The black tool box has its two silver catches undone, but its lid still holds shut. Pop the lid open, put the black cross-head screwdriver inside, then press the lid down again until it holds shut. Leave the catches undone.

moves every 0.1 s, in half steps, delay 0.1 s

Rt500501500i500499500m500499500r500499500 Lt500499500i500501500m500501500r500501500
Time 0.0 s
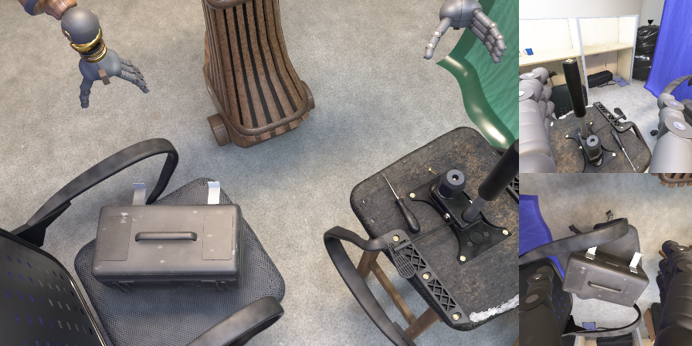C563 R394762440500600500592500540126t500425645i523574647m500574647r477574647e346655492 L599737442492507401401511509126t500576645i523426647m500426647r477426647e567729577

R503504497497504497500t500509500i500491500m500491500r500491500 L498500489504502501500t500491500i500509500m500509500r500509500
R511510489490512492500t500512500i500488500m500488500r500488500 L497500469511506506500t500488500i500512500m500512500r500512500
R515516482483520489500t500511499i500489499m500489499r500489499 L494502447520508510500t500489500i500511500m500511500r500511500
R518520481481526487500t500508499i500490499m500490499r500490499 L491504433526506512500t500491500i500511500m500511500r500511500
R522520481479530482500t500507500i500496500m500496500r500496500 L489506421532504512500t500493500i500511500m500511500r500511500
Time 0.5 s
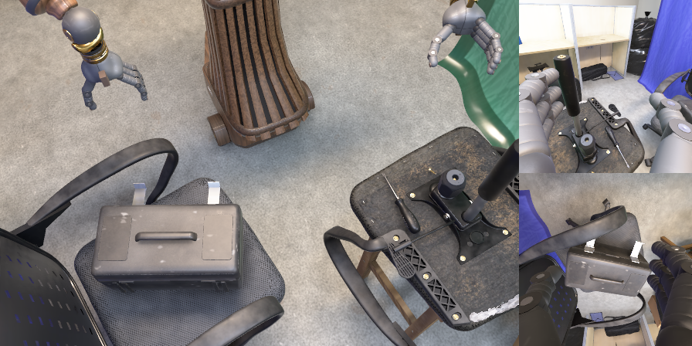C563 R397764437506599491595497530106t500437645i523561647m500561647r477561647e346656493 L598738434487516402401504514107t500564645i523439647m500439647r477439647e568728570

R523520479477534476500t500506500i500496500m500496500r500496500 L488506417539500510500t500494500i500511500m500511500r500511500
R523520483478536475500t500506502i500494501m500494501r500494501 L488502412544494508500t500494500i500511500m500511500r500511500
R523518485480536473500t500500499i500497500m500497500r500497500 L486498412545486504500t500493499i500511500m500511500r500511500
R522514487483538472500t500501499i500499500m500499500r500499500 L482492412544482502500t500492499i500511500m500511500r500511500
R520510486483540470500t500508500i500496500m500496500r500496500 L474488416544478497500t500491500i500511500m500511500r500511500
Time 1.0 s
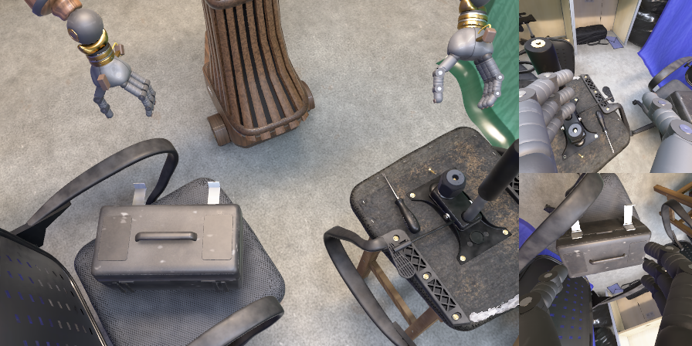C563 R404769432521592468597478500093t500443646i523554647m500554647r477554647e344663500 L595739410489549414401491508082t500555645i523455647m500455647r477455647e565722541

R521504484485542471500t500501500i500501500m500501500r500501500 L468482420541474492500t500490500i500510500m500510500r500510500
R520496480486544474500 L466476432536474490500t500490500i500505500m500505500r500505500
R523488472486546474500 L463472444530478488500t500490500i500504500m500504500r500504500
R522478463486548475500 L465474457522482487500t500490500
R521468456487548478500 L471478468515486489500t500497499i500503499m500503499r500503499
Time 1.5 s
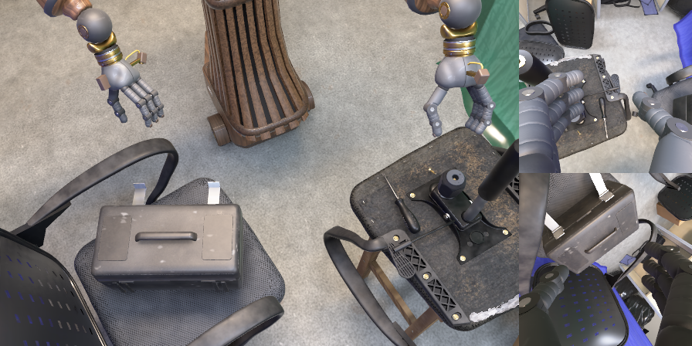C563 R409769426526582449584454470092t500444646i523554647m500554647r477554647e345676511 L587735393508573433401498486060t500543645i523465647m500465647r477465647e554705512

R519458449487550478500 L485488484509492493500t500487497i500508498m500508498r500508498
R518450447487550478500 Lt500498500i500501500m500501500r500501500
R516442446487550478500 Lt500488499i500504500m500504500r500504500
R513438447487552478500 Lt500501501i500496501m500496501r500496501
R512436451488550476500
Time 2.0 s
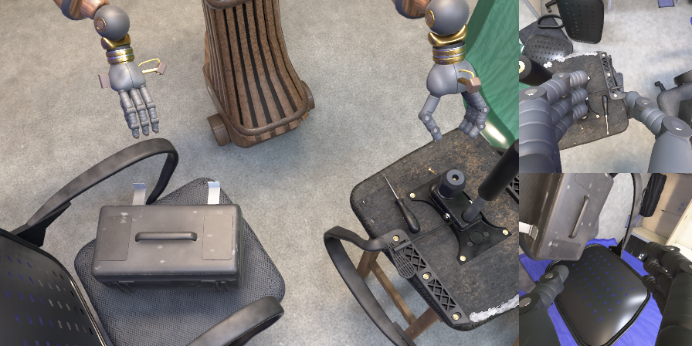C563 R414755411512569429547433443093t500444645i523554647m500554647r477554647e351690514 L584732388516578439402504480043t500532644i523471646m500471646r477471646e549698505

R512436457489546477500
R511442466491540478500
R510452474492534480500
R507460481494528483500
R507468488494522487500
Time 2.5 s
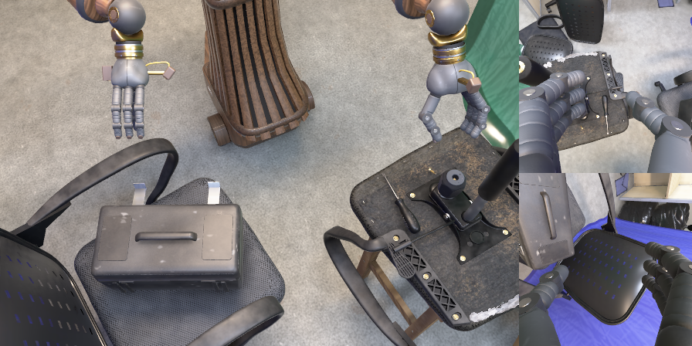C563 R416740400497563422508422437093t500444645i523554647m500554647r477554647e361703511 L584732388516578439402504480049t500534645i523467647m500467647r477467647e549698505

R504482495496512492500
hold
hold
hold
hold
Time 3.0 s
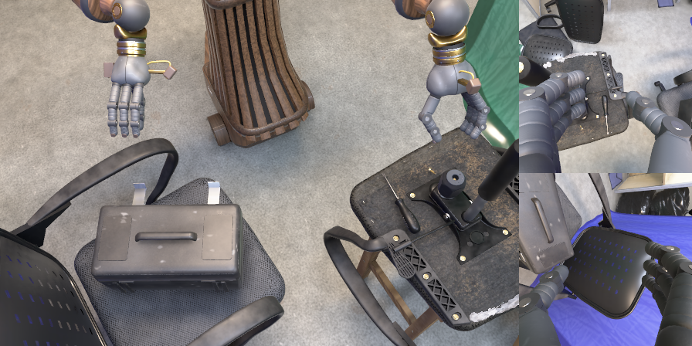C563 R417737399493561421499421439093t500444645i523554647m500554647r477554647e364705510 L583732388516578439402504480050t500534645i523467647m500467647r477467647e549698505

hold
R505500498 L506500500
R508500496 L506500500
L504498501
hold
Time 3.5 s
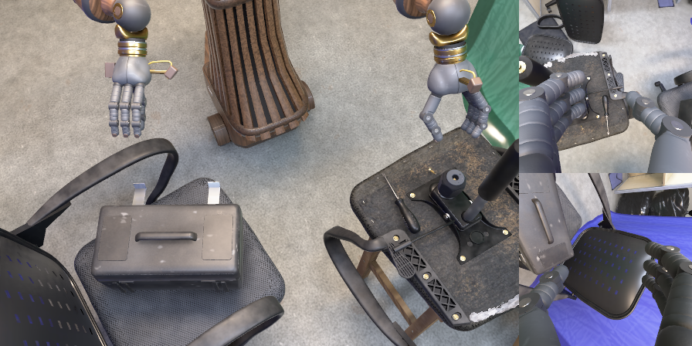C563 R418737399494561421499421438093t500444645i523554647m500554647r477554647e365707510 L584732388516578439402504480050t500534645i523467647m500467647r477467647e550698505

hold
R497498501 L497498501
R497500501 L498502499
R500506500e498504499 L498506499e500506500
R500512500e500514500 L500512500e500514500
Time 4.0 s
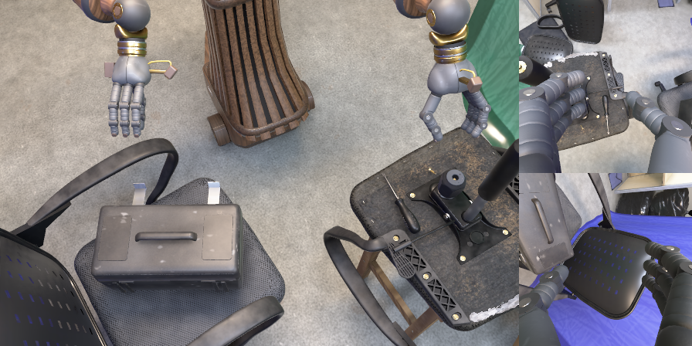C563 R417737399494561421499421439093t500444645i523554647m500554647r477554647e365706510 L584732388516578439402504480050t500534645i523467647m500467647r477467647e550698505

R500520500e500522500 L500520500e500522500
R500526500e500528500 L500526500e500528500
R499532502e500534500 L500532500e500536500
R499538502e500538500 L500538500e500540500
R500544500e503544503 L499544502e499542502
